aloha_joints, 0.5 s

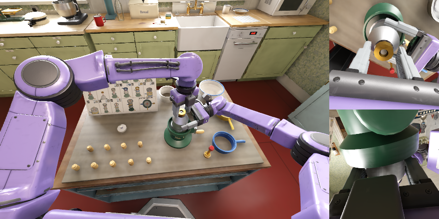R joints 77 41 82 80 146 86 -132, 479 -45 152, -39 91 -12, -92 -40 0, 72. L joints 116 7 73 82 -32 -97 -49, 479 -46 219, 0 0 -100, 54 -84 0, 50. Torso joints 659. Base. Camera 127 5 641, 65 4 -76, 6 -100 0
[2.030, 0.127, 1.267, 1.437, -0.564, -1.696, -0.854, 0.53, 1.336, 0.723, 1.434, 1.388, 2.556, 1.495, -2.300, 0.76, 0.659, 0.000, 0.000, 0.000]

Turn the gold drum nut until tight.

[2.255, 0.020, 0.996, 1.439, -0.345, -1.470, 0.195, 0.53, 1.335, 0.722, 1.433, 1.387, 2.555, 1.495, -2.301, 0.66, 0.659, 0.000, 0.000, 0.000]
